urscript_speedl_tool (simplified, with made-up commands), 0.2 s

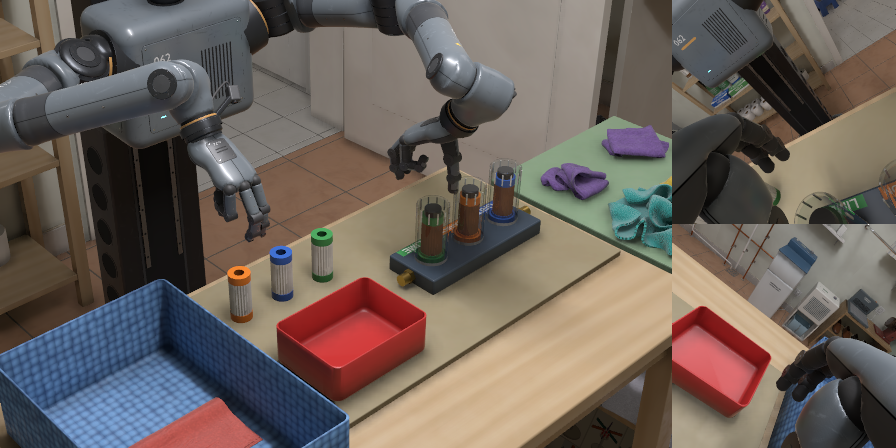R -154 919 1449, 0 100 -1, 65 0 -76, 66, tips 17 5 124, 27 87 125, 6 88 124, -13 40 67. L 149 955 1635, -1 100 0, 82 1 -57, 80, tips 17 2 124, 28 -95 125, 6 -95 125, -13 -40 67. Base. Camera 1990, 0 54 84, 100 1 0

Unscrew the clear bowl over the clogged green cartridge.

right: speedl(in_tool([0.000, 0.000, 0.000, 0.00, 0.00, 0.00]), a=5)
right: rq_move(80)
right: set_thumb([0.000, 0.000, 0.000])
right: set_index([0.000, 0.000, 0.000])
right: set_middle([0.000, 0.000, 0.000])
right: set_ring([0.000, 0.000, 0.000])
left: speedl(in_tool([0.005, 0.015, 0.013, -0.03, 0.00, 0.19]), a=5)
left: rq_move(42)
left: set_thumb([0.000, 0.000, 0.000])
left: set_index([0.000, 0.000, 0.000])
left: set_middle([0.000, 0.000, 0.000])
left: set_ring([0.000, 0.000, 0.000])
set_base([0.000, 0.000, 0.00])
